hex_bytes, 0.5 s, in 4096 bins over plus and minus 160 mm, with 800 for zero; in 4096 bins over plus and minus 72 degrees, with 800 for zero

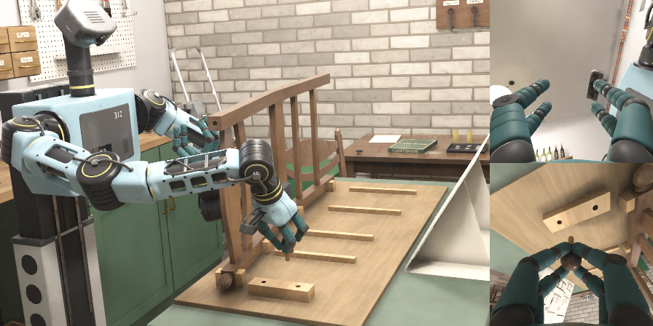R 57 457 1274, 25 87 42, -69 -14 71, 0, tips 19 -8 130, 19 8 130, -19 10 130, -19 -11 130. L -154 261 1634, -21 -97 10, -87 23 43, 58, tips 19 37 131, 19 -37 131, -19 -37 131, -19 36 131. Base. Camera 599, -2 22 98, 100 7 0

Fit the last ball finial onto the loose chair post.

7E798D5A271180FAEFFFF80081A7F38007C87ED8007C97E48008277E68008008008008008007A7800800800800800800800800800800800800800800800
